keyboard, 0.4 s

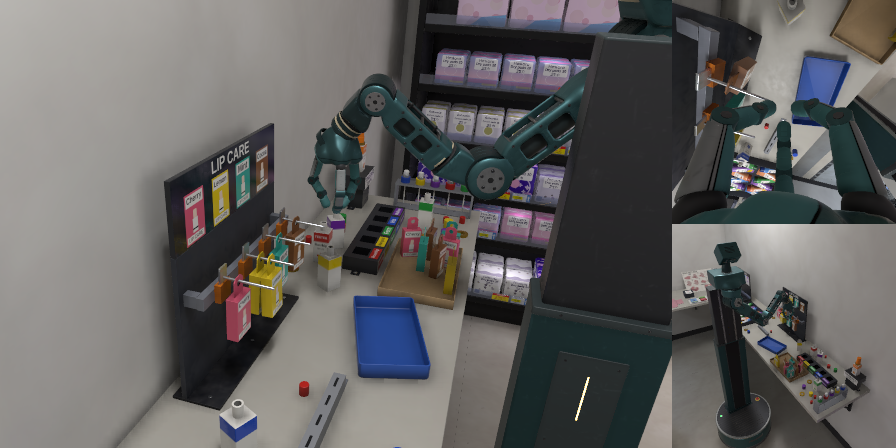R 19 426 1055, -1 100 0, 92 1 -38, 22, tips 0 -20 153, 16 9 152, -16 9 152. Base. Camera 708, 2 41 91, 100 -5 0

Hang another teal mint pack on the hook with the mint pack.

> d76 f1 w44 e16 index 0 1 0
